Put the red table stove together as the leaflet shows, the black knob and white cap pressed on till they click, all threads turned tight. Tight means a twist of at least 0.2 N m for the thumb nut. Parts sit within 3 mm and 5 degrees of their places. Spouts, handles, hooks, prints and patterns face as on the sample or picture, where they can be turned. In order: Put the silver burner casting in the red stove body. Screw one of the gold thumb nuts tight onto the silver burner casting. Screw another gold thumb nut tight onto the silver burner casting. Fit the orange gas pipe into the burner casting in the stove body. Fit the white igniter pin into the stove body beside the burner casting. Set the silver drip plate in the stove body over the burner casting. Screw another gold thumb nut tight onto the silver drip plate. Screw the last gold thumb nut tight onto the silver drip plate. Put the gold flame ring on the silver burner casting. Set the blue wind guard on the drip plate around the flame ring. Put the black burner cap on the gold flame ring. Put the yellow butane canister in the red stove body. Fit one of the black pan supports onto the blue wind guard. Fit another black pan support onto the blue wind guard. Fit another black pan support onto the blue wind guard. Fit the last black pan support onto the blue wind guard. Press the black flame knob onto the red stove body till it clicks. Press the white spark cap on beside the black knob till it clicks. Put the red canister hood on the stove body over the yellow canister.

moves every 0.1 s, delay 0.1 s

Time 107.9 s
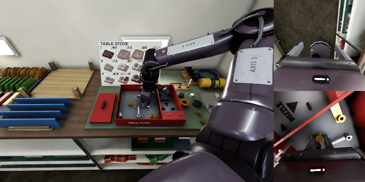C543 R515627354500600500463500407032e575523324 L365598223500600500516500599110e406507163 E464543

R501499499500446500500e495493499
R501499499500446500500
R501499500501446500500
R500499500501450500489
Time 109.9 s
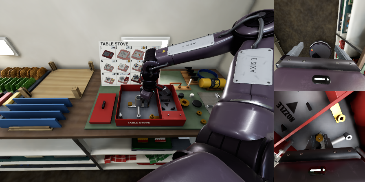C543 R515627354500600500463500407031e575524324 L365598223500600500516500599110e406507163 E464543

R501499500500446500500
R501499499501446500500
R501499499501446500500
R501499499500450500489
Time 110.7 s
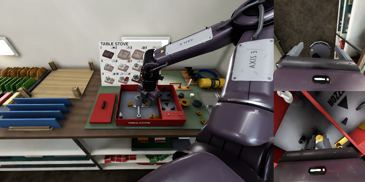C543 R515627354500600500569500428024e570516322 L365598223500600500516500599110e406507163 E464543

R501500499500553500500
R501500499500555501500
R501500499500555501500
R501500499500555500500
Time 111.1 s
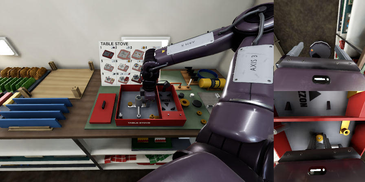C543 R515627354500600500497500400024e574521323 L365598223500600500516500599110e406507163 E464543

R501500499500555500500
R501499499500551500510
R501499499500531500508
hold
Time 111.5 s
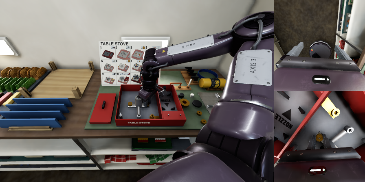C543 R515627354500600501428500430024e576525324 L365598223500600500516500599110e406507162 E464543

R501499499500500501500
hold
hold
hold
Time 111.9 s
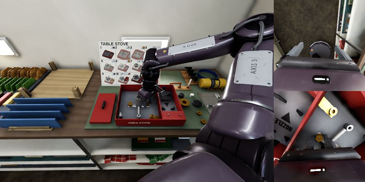C543 R515627354499600501427500432032e577525324 L365598223500600500516500599110e406507163 E464543

hold
R501500499500477499500
R501500499500454499500
R500499499500447500500
R500499499500447500500
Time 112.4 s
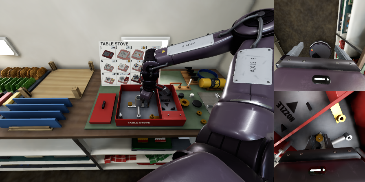C543 R515627354500600500463500407032e575523324 L365598223500600500516500599110e406507163 E464543

R501499500500447500500
R501499500500446500500
R501499500501446500500
R501500499501450500489
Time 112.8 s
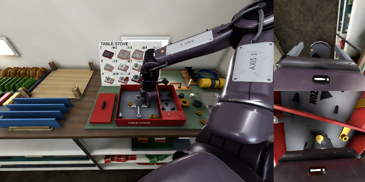C543 R515627354500600500542500409032e572519323 L365598223500600500516500599110e406507163 E464543

R501500499500468500500
R500499499500491501500
R501499499500520501500
R501500499500544500500
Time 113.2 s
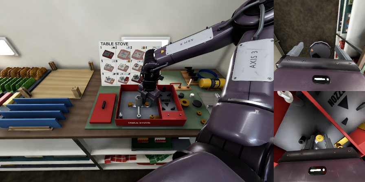C543 R515627354499600501570501428028e571516322 L365598223500600500516500599110e406507163 E464543

R501500499499554500500
R501500499499555500500
R501500499500555500496
R501500499500555500500
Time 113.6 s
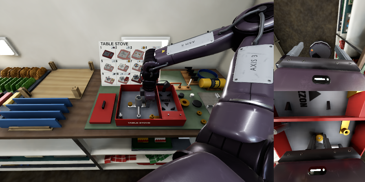C543 R515627354500600500496500400024e573520323 L365598223500600500516500599110e406507163 E464543

R501500499500555500500
R501500499500551501510
R501500499500530501508
R501500499500505500500
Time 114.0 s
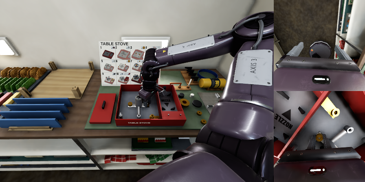C543 R515627354500600501432500427024e576525324 L365598223500600500516500599110e406507163 E464543

R501500499500478500500
R501500499500457500500
R500499499500448500500
R500499500500446500500
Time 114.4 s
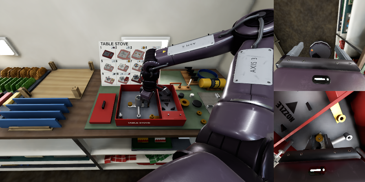C543 R515627354500600500462500407032e575523324 L365598223500600500516500599110e406507163 E464543

R501499500500446500500e494492499
R501499500501446500500
R501499499501446500500
R500499499500450500489
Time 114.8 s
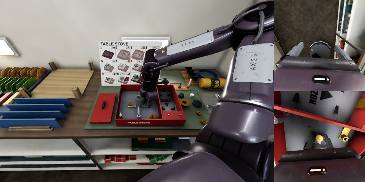C543 R515627354499600500543501410032e573520323 L365598223500600500516500599110e406507163 E464543

R501499499500468500500
R501499500500491500500
R500500499500521500500
R501500499500544500500
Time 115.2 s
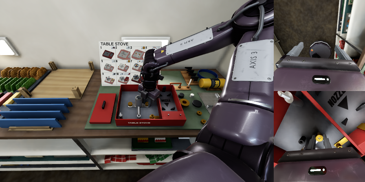C543 R515627354500600500570500428024e571517322 L365598223500600500516500599110e406507163 E464543

R501500499500554501500
R501500499500555500496
R501500499500555500500
R501500499500555500500
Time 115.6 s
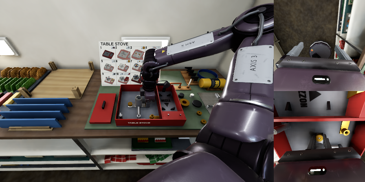C543 R515627354500600500497500400024e574521324 L365598223500600500516500599110e406507163 E464543

R501500499500555501500
R501499499500551501510
R501499499500531500507
R501499499500506500500
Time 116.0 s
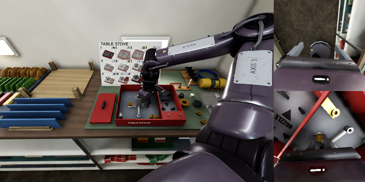C543 R515627354500600501428500430024e576525324 L365598223500600500516500599110e406507163 E464543

R501499499500478500500
R501499499500456500500
R500500500500447500500
R500500500500446500500
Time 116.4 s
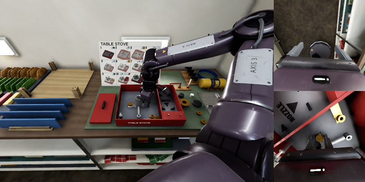C543 R515627354500600500463500407031e575524324 L365598223500600500516500599110e406507163 E464543

R500499500500447500500
R501499499500446500500
R501499499501446500500
R501499499501450500489
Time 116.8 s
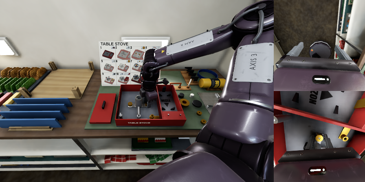C543 R515627354500600500543500410031e572519323 L365598223500600500516500599110e406507163 E464543

R501499499500468500500
R501500500500491500500
R500500500500521500500
R501500499500544500500
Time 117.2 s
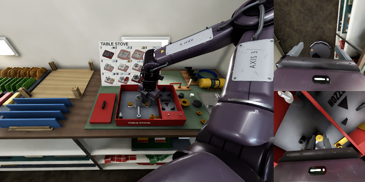C543 R515627354500600500570500428024e571516322 L365598223500600500516500599110e406507163 E464543

R501500499500553501500
R501500499500555501500
R501500499500555500500
R501500499499555500500
